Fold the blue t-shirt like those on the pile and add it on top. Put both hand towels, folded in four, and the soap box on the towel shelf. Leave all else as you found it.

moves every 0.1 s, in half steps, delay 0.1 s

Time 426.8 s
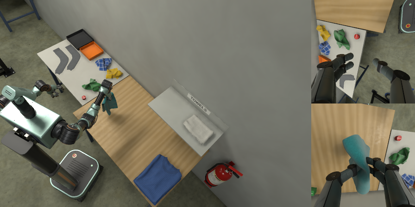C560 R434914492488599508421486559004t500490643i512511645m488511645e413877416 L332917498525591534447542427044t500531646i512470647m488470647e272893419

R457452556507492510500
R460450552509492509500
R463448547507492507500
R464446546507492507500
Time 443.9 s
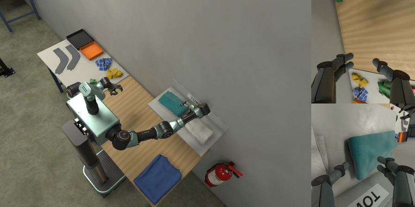C560 R600871451461582542442443558072t500455646i512544647m488544647e554841389 L458917510534591524426542448044t500531646i512470647m488470647e376893455

R481468486509508491500
R478468486509508491500
R473470486507508493500
R471470489507508493500
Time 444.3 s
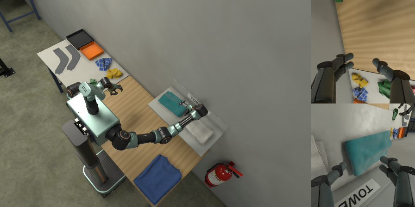C560 R597865448469582549442443558079t500451646i512548647m488547646e553850383 L458917510534591524426542448044t500531646i512470647m488470647e376893455

R470474491507506493500
R469476492507506493500
R466478493508506496500
R466480493508506496500
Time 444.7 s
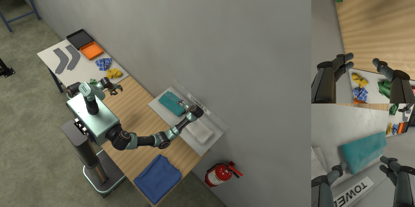C560 R591860447476580555442443558079t500451646i512548647m488547646e551857376 L458917510534591524426542448044t500531646i512470647m488470647e376893455

R467482494505504496500
R468484497505504496500
R468484497505504496500
R470488498504504495500
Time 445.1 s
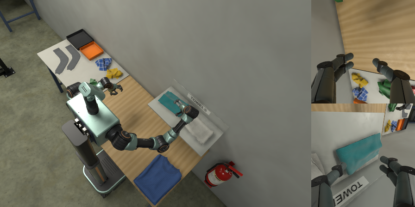C560 R584856446481578559442442558079t500451646i512548647m488547646e550861371 L458917510534591524426542448044t500531646i512470647m488470647e376893455

R481492499
hold
hold
hold
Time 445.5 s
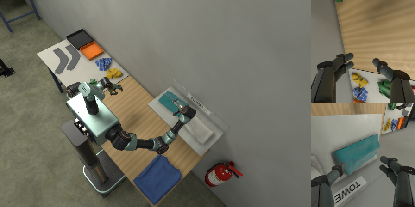C560 R581855446483578560442443558079t500451646i512548647m488547646e549863369 L458917510534591524426542448044t500531646i512470647m488470647e376893455

hold
L506482502500508497500t500503500i500497500m500497500
L516466504502516494500
L523458506503520492500
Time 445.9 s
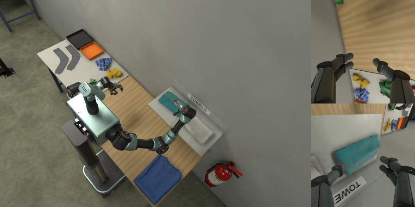C560 R582855446483578560442443558079t500451646i512548647m488547646e549863369 L459915511536590523425543451047t500532646i512469647m488469647e376893456

L523458506501520491500i500499500
L525458506501520491500
R497498498 L529454504501524491500
L534452505501526491500
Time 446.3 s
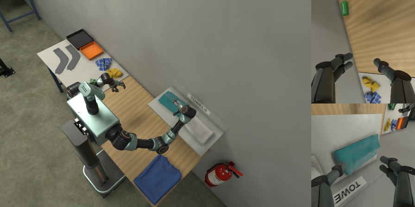C560 R582855446483578560442443558079t500451646i512548647m488547646e549863369 L465906512545587519421549463049t500534646i512467647m488467646e377891465

L536450504503526490500
L542450503504528488500
L546448501504530488500
L549450501502532487500
